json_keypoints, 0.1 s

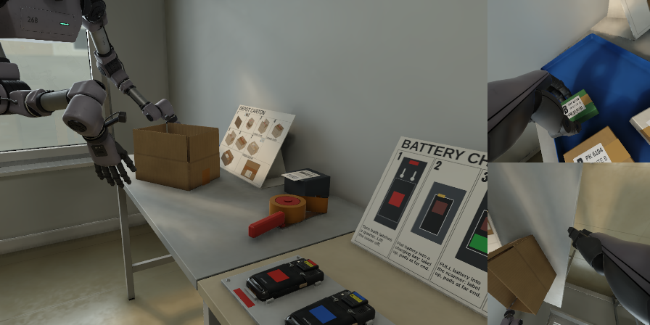R 443 -109 192, -36 92 -14, 13 -10 -99, 30, tips 56 104 74, 30 143 97, 5 154 102, -20 144 97, -44 122 85. L 213 590 34, 0 -15 -99, -72 -68 10, 43, tips 15 -16 125, 23 -74 125, 5 -74 125, -11 -40 65, -27 -38 59. Base. Camera 1167 -918 434, -36 89 -26, 93 38 1
{"right": {"points": [486.1, -219.7, 208.1, 439.6, -106.6, 216.0, 446.1, -111.4, 167.1], "thumb": [55.6, 103.7, 74.1], "index": [30.3, 142.8, 96.5], "middle": [5.0, 153.6, 101.6], "ring": [-20.1, 144.2, 97.2], "little": [-44.2, 121.8, 85.1]}, "left": {"points": [213.2, 607.6, 152.7, 190.1, 568.4, 37.3, 235.7, 611.4, 30.8], "thumb": [15.0, -16.0, 124.6], "index": [22.9, -74.1, 125.4], "middle": [5.0, -73.9, 125.4], "ring": [-11.3, -39.8, 65.3], "little": [-27.2, -38.1, 58.8]}, "base": [0.0, 0.0, 0.000]}

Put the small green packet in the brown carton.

{"right": {"thumb": [56.2, 104.2, 74.2], "index": [30.2, 142.8, 96.5], "ring": [-20.0, 144.2, 97.1], "little": [-44.4, 121.7, 85.0]}, "left": {"points": [212.9, 608.0, 154.7, 195.9, 574.6, 38.4, 229.3, 606.1, 33.6], "thumb": [16.0, -33.5, 120.7], "index": [21.9, -66.3, 123.6], "middle": [5.0, -66.0, 123.4], "ring": [-11.3, -39.9, 62.8], "little": [-27.1, -38.1, 56.2]}, "base": [-0.1, 0.1, 0.000]}
